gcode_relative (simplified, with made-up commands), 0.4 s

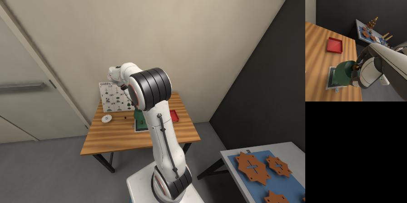R 522 -64 239, 0 1 -100, -75 -66 0, 19, tips 24 38 155, 24 95 156, 9 62 105, -14 57 93, -31 56 84. Camera 14 116 797, 64 -36 -68, -49 -87 0

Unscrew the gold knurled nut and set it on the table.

G91 G1 X0.0 Y0.0 Z0.0 A0.0 B0.0 C0.0 S12.3
M100 (thumb) -0.2 2.9 0.3
M100 (index) 0.7 -6.2 0.2
